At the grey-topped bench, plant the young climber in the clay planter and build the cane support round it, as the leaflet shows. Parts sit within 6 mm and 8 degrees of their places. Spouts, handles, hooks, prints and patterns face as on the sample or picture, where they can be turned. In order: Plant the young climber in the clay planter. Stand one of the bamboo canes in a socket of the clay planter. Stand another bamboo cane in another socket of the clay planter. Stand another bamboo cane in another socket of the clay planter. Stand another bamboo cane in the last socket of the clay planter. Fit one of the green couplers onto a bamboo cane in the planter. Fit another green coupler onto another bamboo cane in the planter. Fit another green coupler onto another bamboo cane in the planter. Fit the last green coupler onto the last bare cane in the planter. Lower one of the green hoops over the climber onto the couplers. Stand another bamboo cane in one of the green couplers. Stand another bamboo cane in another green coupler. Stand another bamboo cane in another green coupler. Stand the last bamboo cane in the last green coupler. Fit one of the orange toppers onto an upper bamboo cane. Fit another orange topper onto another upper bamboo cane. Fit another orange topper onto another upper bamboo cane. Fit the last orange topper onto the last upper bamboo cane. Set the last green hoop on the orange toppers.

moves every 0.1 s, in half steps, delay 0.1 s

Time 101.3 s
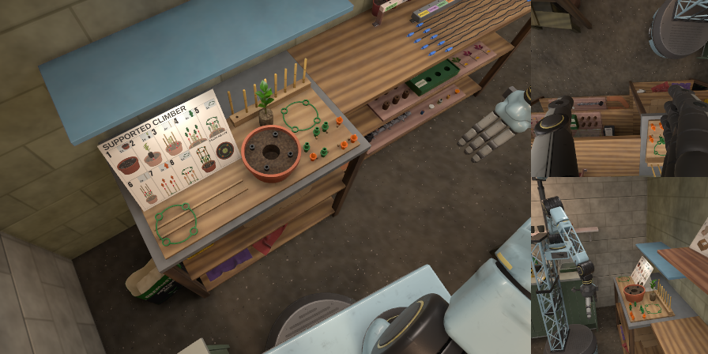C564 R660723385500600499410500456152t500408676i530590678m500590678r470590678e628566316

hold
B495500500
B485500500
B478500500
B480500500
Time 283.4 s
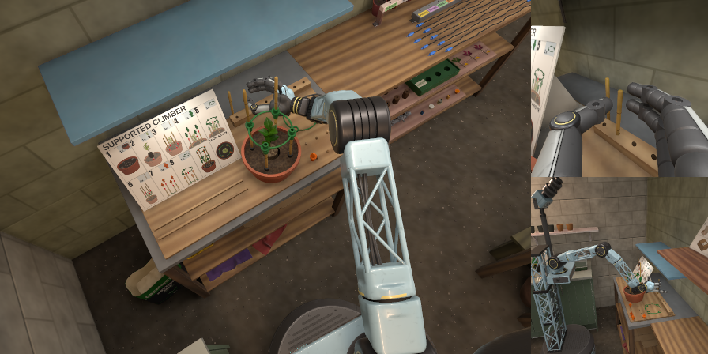C564 R475763462412521543544500590022t500476676i530521678m500522678r470625657e543662357

R487504506
hold
hold
R500498500500498500500
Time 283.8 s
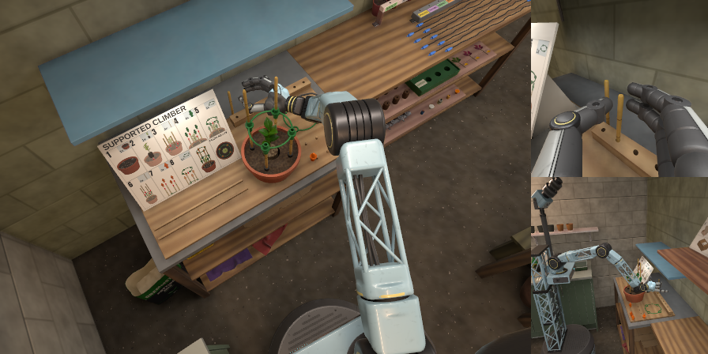C564 R473764463412521543544500590022t500476676i530521678m500522678r470625657e542663357

hold
hold
Rt500501500i500499500m500497499
Rt500504500i500495500m500494499
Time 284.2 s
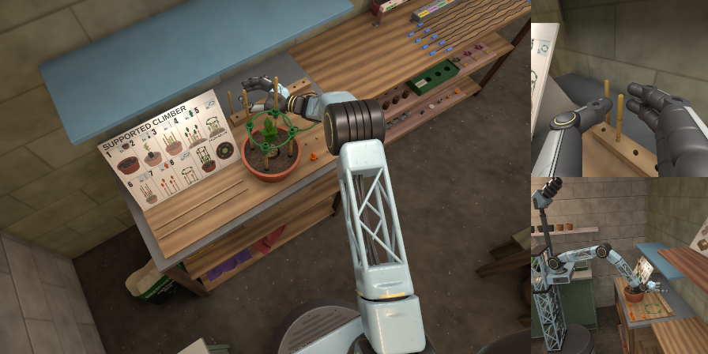C564 R473764463412521542543500590021t500476676i530521678m500521678r470625657e542663357

Rm500495500
Rt500504500i500495500m500496500
Rt500504500i500495500m500496500
Rt500504500i500495500m500495500
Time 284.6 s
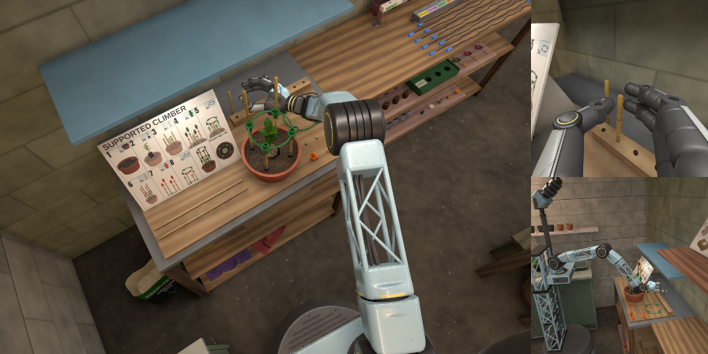C564 R473764463412521542543500590011t500481676i530515678m500515678r470625657e542663357

Rt500504500i500495500m500495500
Rt500504500i500495500m500499500
Rt500499500i500495500
Rt500502499i500499499m500497499
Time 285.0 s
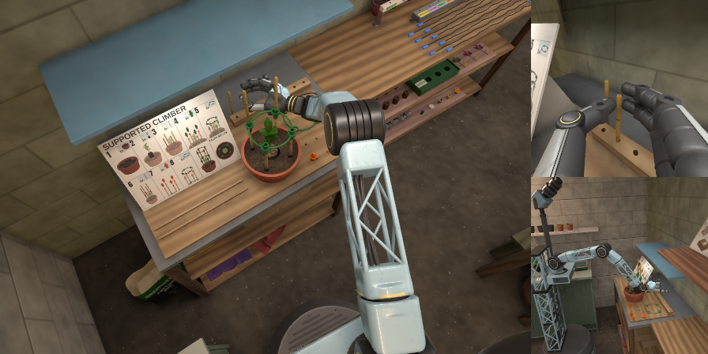C564 R473764463412521542543500590007t500483676i530509678m500514679r470625657e542663357

Rt500507497i500496498m500492497r500495504
Rt500513494i500493496m500488495r500493506
R500496500t500514494i500492496m500487495r500492506
R502478500r500492506
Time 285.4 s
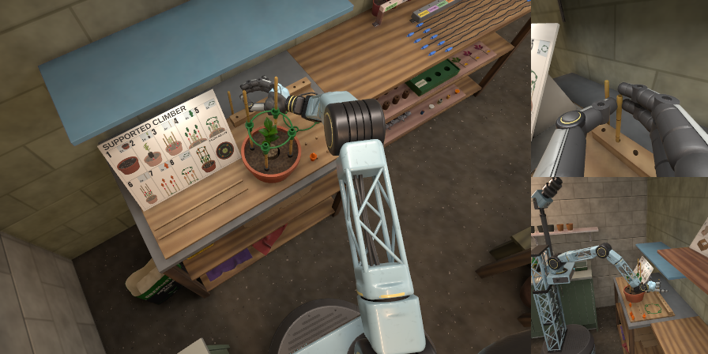C564 R473764463412521542543500590004t500486675i530503674m500513678r470618662e542663357

R502458500r500492506
R502450500i500499500m500485494r500492505
R504454499r500492505
R524460498r500492505
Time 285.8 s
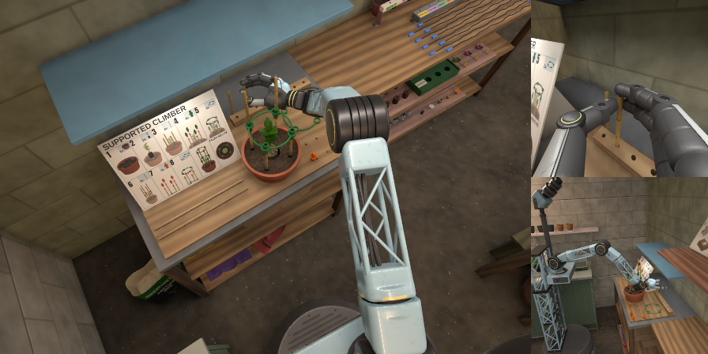C564 R473754463412521542543500590004t500486675i530500673m500514679r470608669e542656355

R548464499t500511496r500492505
R574458495500504500500r500492504
R585448489500508500500r500492504
R588438478500510500500
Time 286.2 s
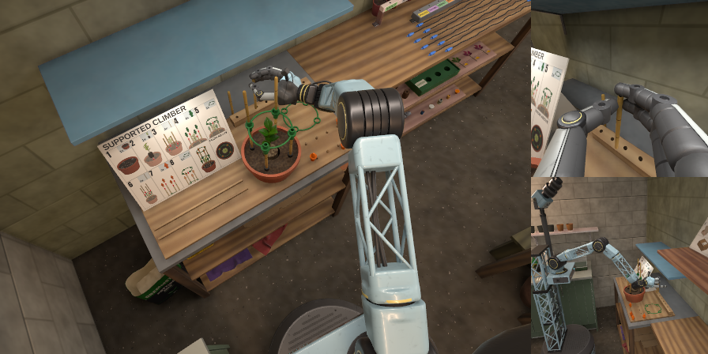C564 R488745462413521545546500589004t500486675i530500674m500514679r470598674e549646352

R583434473500512500500
R577430464500514500500
R568426455500514500500
R558422445500516500500
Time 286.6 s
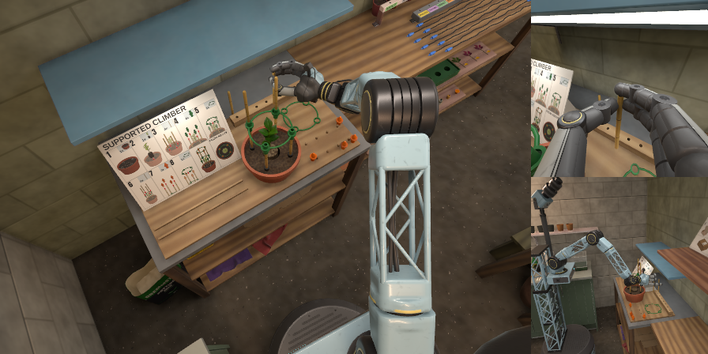C564 R505730455419521554556500583004t500486675i530500674m500514679r470596676e556627342

R549422438500518500500
R537424427500518498500
R528424421500520498500i500499500m500484493r500499501
R517428416500520500500
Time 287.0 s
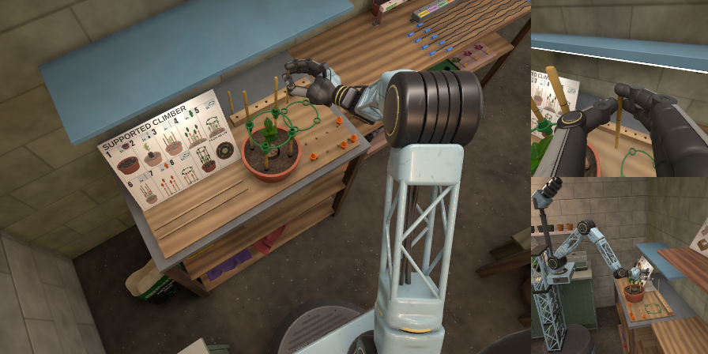C564 R514713440428521566567500574004t500486675i530500674m500514679r470596676e557606325

R509432412500518500500e483416403
R500436407500518498500
R496440406502518498500
R492450410500516500500
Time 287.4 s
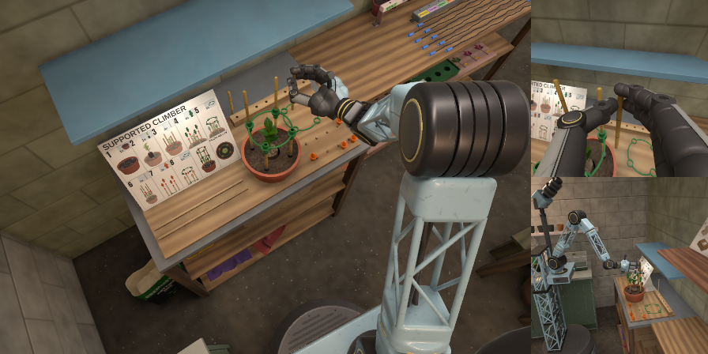C564 R516699420438521576577499563004t500486675i530499674m500514679r470595677e553589303

R492460420500514500500
R490470433500512500500
R491478445500510500500
R495492464500508500500
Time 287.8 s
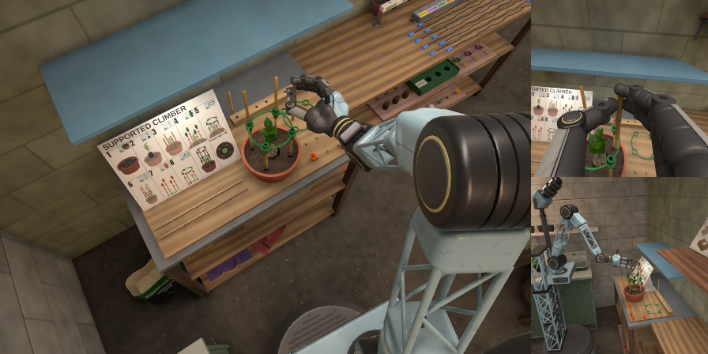C564 R514693407445521581583499556004t500486675i530499674m500514679r470595677e552582289

R497504482500506500500
hold
hold
hold
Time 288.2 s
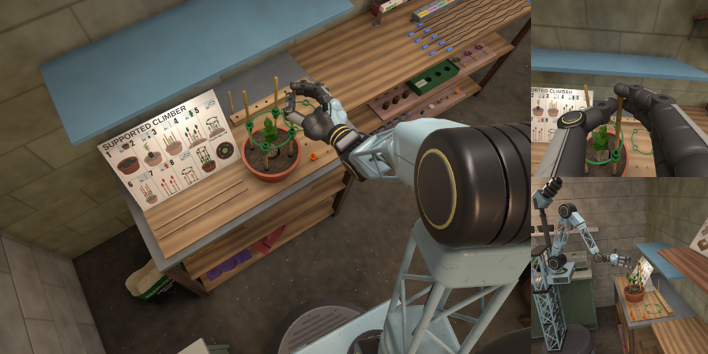C564 R514693403448521583585499553004t500486675i530499674m500514679r470595677e551580285

R500500500
hold
hold
Rm500483493
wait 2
R500506498
R500516498
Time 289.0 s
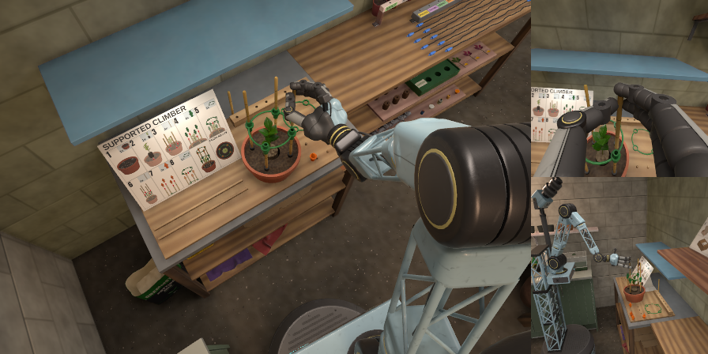C564 R514693403448521583585499553004t500486675i530499674m500514679r470595677e551580285

R500522498
R502524500
R502522500
R500518500
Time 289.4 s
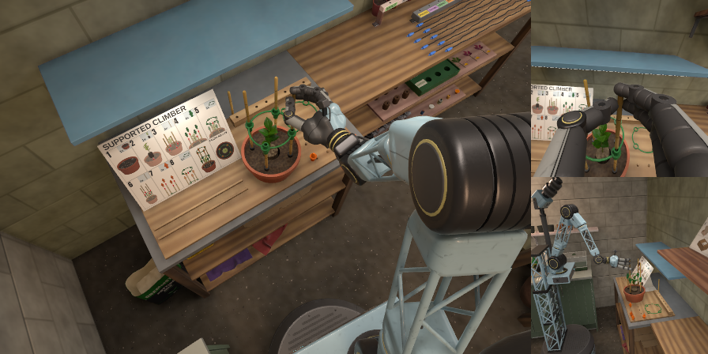C564 R514698403448521583585499553004t500486675i530499674m500514679r470595677e550582290

R500514500
R500512498
hold
R500504500
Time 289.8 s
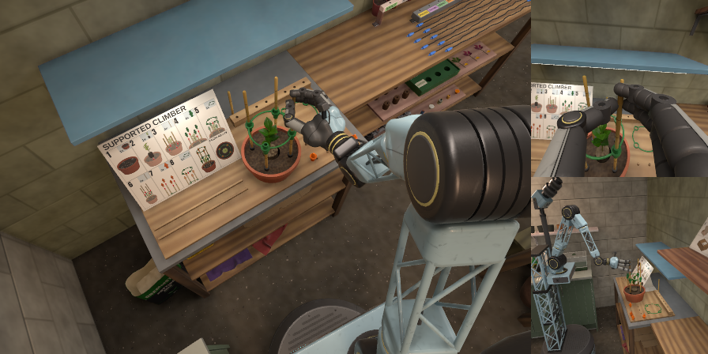C564 R514700403448520583585499553004t500486675i530499674m500514679r470595677e550583292

hold
hold
R500512498
R500524498
R500536500
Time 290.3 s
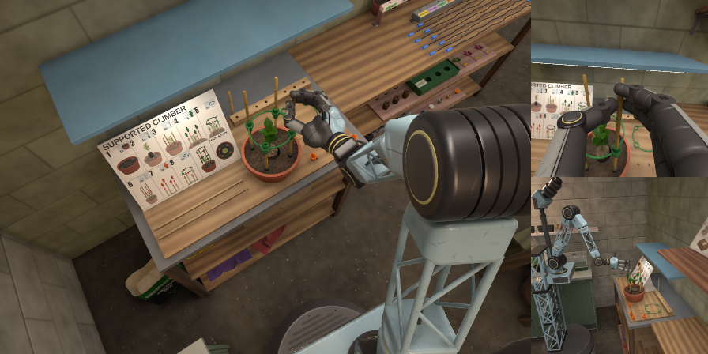C564 R514702403448520583585499553003t500487675i530499674m500513679r470595677e550584294

R502540500i500499500m500482492
R502534500
R500522500
hold
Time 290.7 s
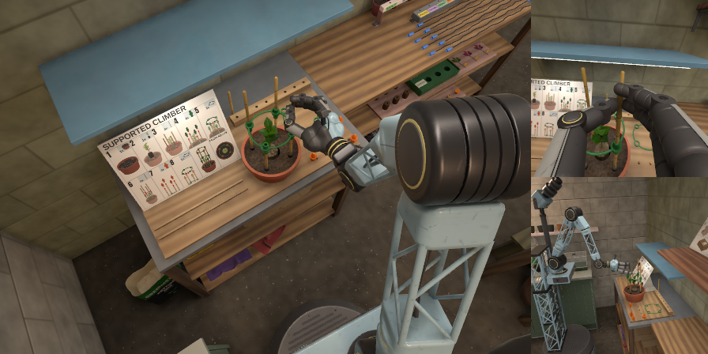C564 R514706403448520583585498553003t500487675i530499674m500513678r470595677e550587298

Rt500512495m500486495
R500510500
R500504500
R500500500
R500498500
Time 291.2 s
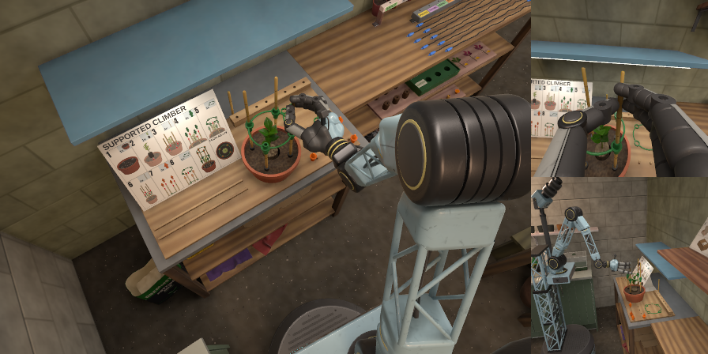C564 R514706403448520583585499553003t500488675i530500674m500514679r470595677e550586297

R500498500t500512495m500484494
Rt500508497i500502501m500487496
Rm500487495
hold
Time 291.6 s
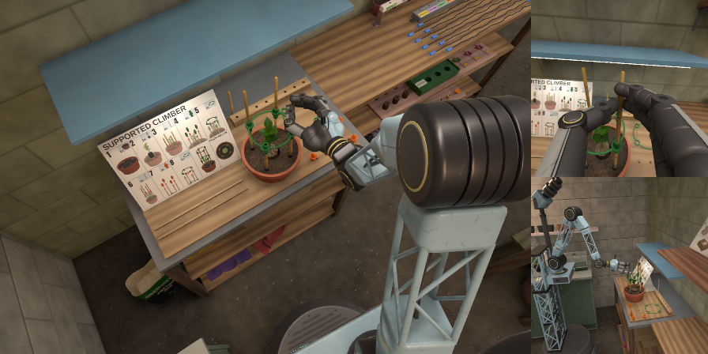C564 R514706403448521583585499553003t500488675i530500674m500514680r470595677e550586297

Rt500506498i500501500m500490496
R500498500t500502499i500501500m500497499
R500496500t500499500i500501500m500501500
R500494500
R502492498t500499500i500501500
R511490482t500499500i500502500m500501500
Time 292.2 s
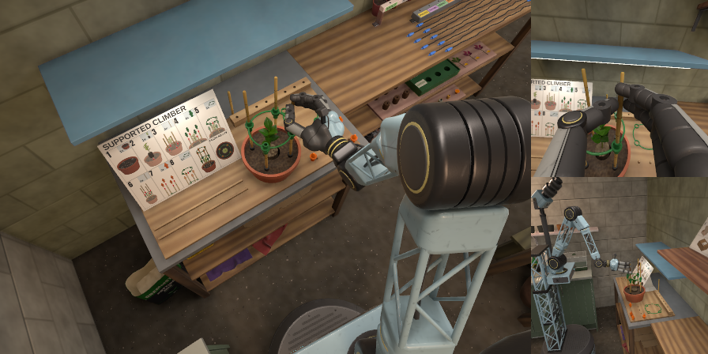C564 R514705403448521583585499553006t500486675i530501674m500516680r470595677e550585296

R521490468t500497500i500503501m500503500
R529496467t500493500i500511502m500506499r500510495
R535508478500496500500t500490501i500516503m500506499r500517491
R546528509502486500500i500515502m500504499r500521487
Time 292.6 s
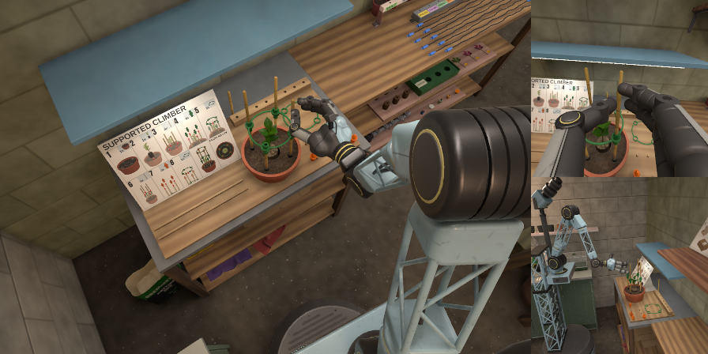C564 R520704396448521583584498554016t500480676i530511676m500520679r470604672e553584293

R554546538502476502500t500496500r500517488
R546558564503472504500i500505501r500510492e535568608
R528558579503472504500r500508493
R507554586503472504500m500499500
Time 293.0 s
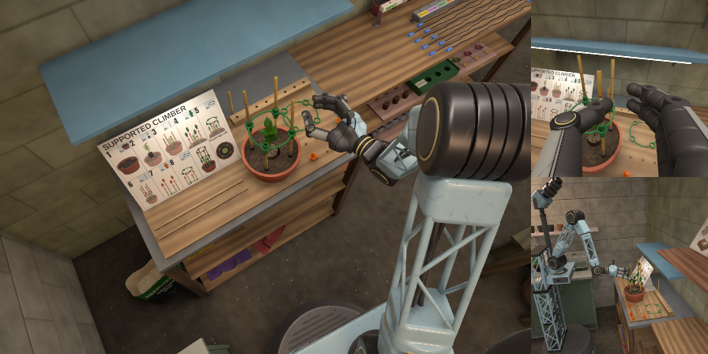C564 R529715408433518572573498569022t500477676i530521678m500522679r470620661e560596313

R494552592502474502500r500505496
R480550594500474502500i500501500r500505496
R464544595500474500500r500503497
R453540592500476500500
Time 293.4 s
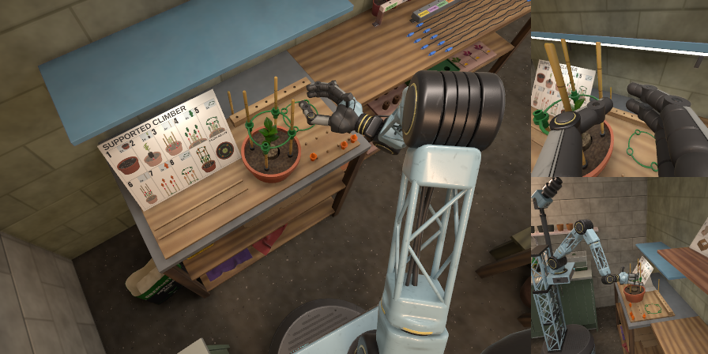C564 R525726428419517556557499582021t500477676i530521678m500521678r470624658e563614332

R447540587500476500500r500502498
R438540582500474500500
R431538577500472500500r500504496
R426540572500474498500
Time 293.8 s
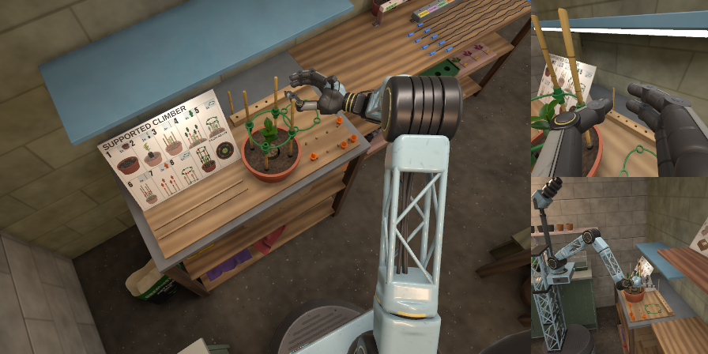C564 R512734445409517538538500592021t500477676i530522678m500521678r470622659e561634346

R421542565500478498500
R413544556500482498500
R412548546500488498500r500504496
R410550534500494498500
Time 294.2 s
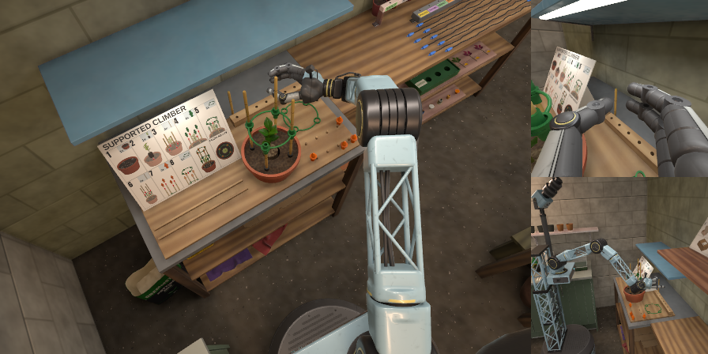C564 R495745457405519523523500597021t500477676i530522678m500521678r470622660e554654355

R409552524500500498500
R409554512500502498500
R416556505
R433546500
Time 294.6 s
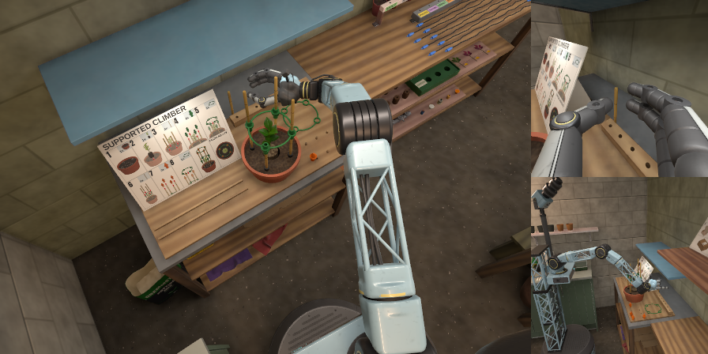C564 R476757460405521521522500598021t500477676i530522678m500521678r470622659e544666358

R453532499
R476514500
hold
hold
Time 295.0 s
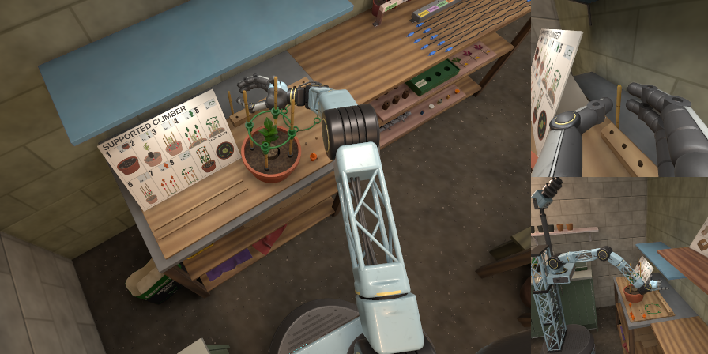C564 R470762460405521522523500597021t500477676i530522678m500521678r470622659e541670359

hold
hold
hold
hold
R482504503
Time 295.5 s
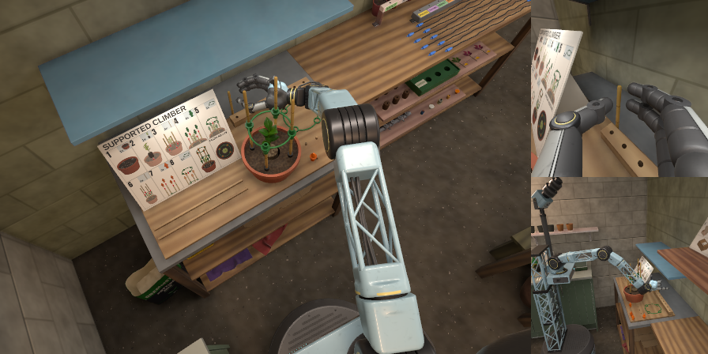C564 R470762460405521522523500597021t500477676i530522678m500521678r470622659e541670359

R466506505
R456510505
R458508506
R467506507
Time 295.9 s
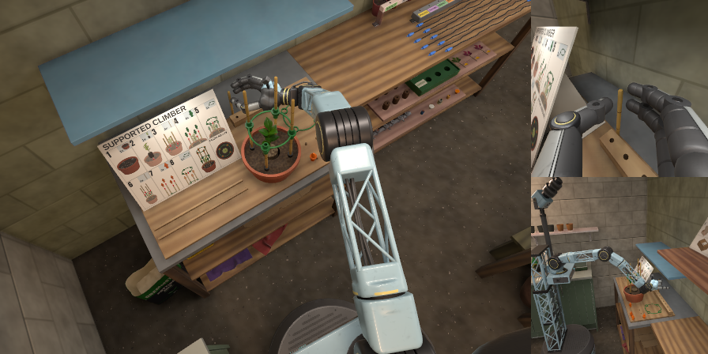C564 R462763462405521522523500597021t500477676i530522678m500521678r470622659e537673359

R473506506
R484502502
hold
hold
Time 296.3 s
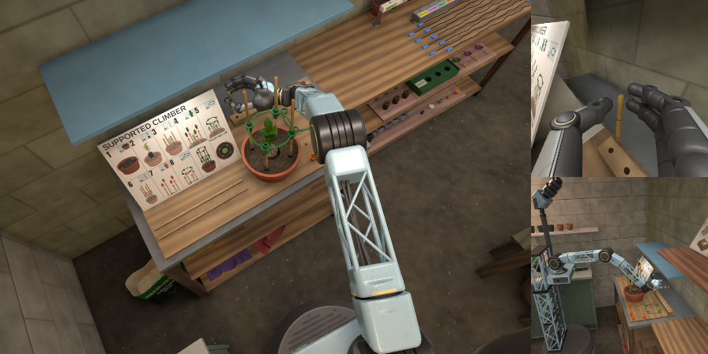C564 R458764462405521522523500597021t500477676i530522678m500521678r470622659e535675359

R500500500
Rt500501500i500498500m500497499r500503497
Rt500504500i500495500m500494499
Rm500494500
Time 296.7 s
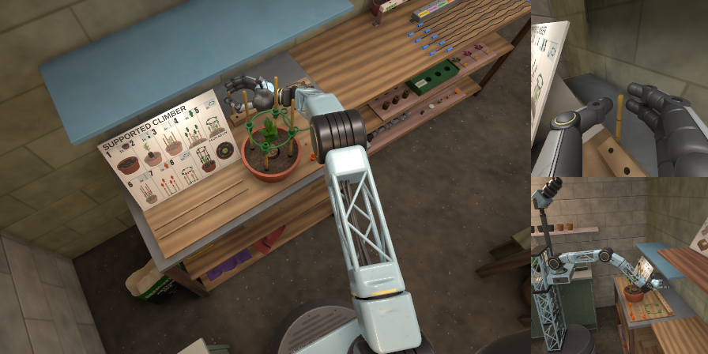C564 R458764462405521522523500597017t500478676i530520678m500519678r470621660e535675359

Rt500504500i500495500
Rt500504500i500495500m500495500
Rt500504500i500495500m500495500
Rt500504500i500495500m500495500
